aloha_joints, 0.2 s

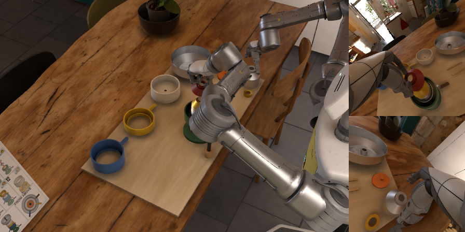R joints 68 122 -90 116 -117 59 -91, 375 -645 129, 0 0 -100, 42 -91 0, 104, tips 9 -10 133, 25 111 135, 7 113 135, -11 44 72. L joints 117 12 -86 95 74 -70 101, 539 -287 279, -2 -8 -100, -97 25 0, 12, tips 16 -31 123, 18 -69 123, 7 -48 68, -11 -46 60. Torso joints 643. Base. Camera 314 924 1396, 18 -67 -72, -97 -25 -1
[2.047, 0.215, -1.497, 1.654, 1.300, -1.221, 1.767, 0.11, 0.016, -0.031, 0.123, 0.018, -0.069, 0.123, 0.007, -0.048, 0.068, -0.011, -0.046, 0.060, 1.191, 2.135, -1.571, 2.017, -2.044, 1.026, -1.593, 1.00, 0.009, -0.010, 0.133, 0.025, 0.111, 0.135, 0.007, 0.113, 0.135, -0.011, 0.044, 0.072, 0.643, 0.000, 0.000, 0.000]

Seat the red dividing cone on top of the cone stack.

[2.025, 0.215, -1.514, 1.669, 1.271, -1.212, 1.785, 0.00, 0.016, -0.045, 0.118, 0.020, -0.058, 0.119, 0.007, -0.048, 0.068, -0.011, -0.046, 0.060, 1.167, 2.107, -1.595, 2.013, -2.083, 0.999, -1.545, 0.95, 0.009, -0.004, 0.135, 0.026, 0.110, 0.135, 0.007, 0.111, 0.135, -0.011, 0.044, 0.072, 0.643, 0.000, 0.000, 0.000]
